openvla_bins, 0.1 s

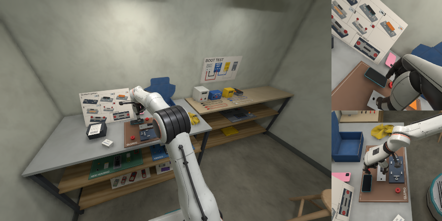R -229 51 925, 1 84 54, -29 -52 81, 43, tips 21 22 177, 22 111 178, 8 62 106, -14 58 94, -30 56 85. Camera 677, 0 -83 -55

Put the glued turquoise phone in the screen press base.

121 126 141 127 127 128 81 128 128 128 128 128 128 128 128 128 128 128 128 128 128 128
